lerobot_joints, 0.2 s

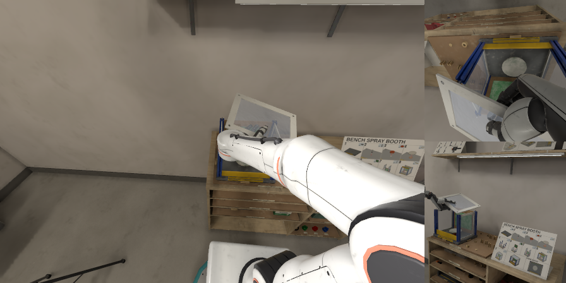R joints -23 -8 136 -95 50 -67, 588 -25 361, 80 -60 9, 18 10 -98, 0, tips 21 56 176, 29 78 178, 6 76 177, -18 73 172, -39 76 155. Torso joints 551. Base. Camera 23 164 821, 72 6 -69, 8 -100 0
{"j1.pos": -22.8, "j2.pos": -8.3, "j3.pos": 135.7, "j4.pos": -95.3, "j5.pos": 49.9, "j6.pos": -67.2, "grip.pos": 0, "thumb_x.pos": 20.9, "thumb_y.pos": 56.2, "thumb_z.pos": 176.1, "index_x.pos": 29.3, "index_y.pos": 78.0, "index_z.pos": 177.6, "middle_x.pos": 5.9, "middle_y.pos": 76.1, "middle_z.pos": 176.9, "ring_x.pos": -17.8, "ring_y.pos": 73.1, "ring_z.pos": 172.4, "little_x.pos": -39.4, "little_y.pos": 76.0, "little_z.pos": 154.9, "t1.pos": 550.6, "forward.pos": 0.0, "left.pos": 0.0, "turn_left.pos": 0.0}

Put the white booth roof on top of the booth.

{"j1.pos": -24.4, "j2.pos": -6.3, "j3.pos": 136.6, "j4.pos": -97.1, "j5.pos": 50.3, "j6.pos": -71.7, "grip.pos": 0, "thumb_x.pos": 20.5, "thumb_y.pos": 88.7, "thumb_z.pos": 162.0, "index_x.pos": 28.1, "index_y.pos": 56.6, "index_z.pos": 168.0, "middle_x.pos": 6.5, "middle_y.pos": 67.3, "middle_z.pos": 172.3, "ring_x.pos": -17.4, "ring_y.pos": 68.2, "ring_z.pos": 170.3, "little_x.pos": -39.1, "little_y.pos": 76.7, "little_z.pos": 154.9, "t1.pos": 550.7, "forward.pos": 0.0, "left.pos": 0.0, "turn_left.pos": 0.0}
